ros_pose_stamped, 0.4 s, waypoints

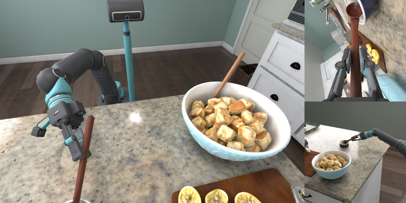R 786 -45 1041, 89 32 -33, -44 34 -83, 16. Camera 1031 68 1401, -72 18 -67, 22 97 2
pose: {position: {x: 0.7855, y: -0.0452, z: 1.0412}, orientation: {x: -0.534, y: 0.617, z: -0.206, w: 0.540}}
gripper: {position: 0.0161}

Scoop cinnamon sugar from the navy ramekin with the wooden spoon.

pose: {position: {x: 0.7683, y: -0.0403, z: 1.0400}, orientation: {x: -0.535, y: 0.617, z: -0.206, w: 0.539}}
gripper: {position: 0.0000}
